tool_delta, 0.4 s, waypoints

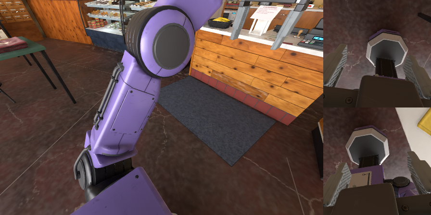R 374 66 -21, 0 100 0, 61 0 -80, 94. L 241 91 361, 0 100 0, 60 0 -80, 94. Base. Head 53 43. Camera 447, 0 68 73, 100 0 0

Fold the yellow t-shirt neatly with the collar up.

R499500500 L500501499500500500500 B527497377 E500500
